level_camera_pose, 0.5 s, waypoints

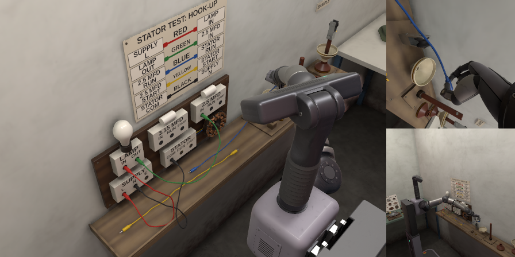R 342 1007 1302, 51 75 42, -70 7 71, 2, tips 16 28 90, 16 48 92, 5 37 53, -8 36 47. Base. Camera 1181, -1 70 72, 100 1 0
R586752575551575542430507571002t500500500i500500500m500500500r500500500 B500500500

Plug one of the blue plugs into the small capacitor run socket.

R574748561535583543411515543000t500508496i501494497
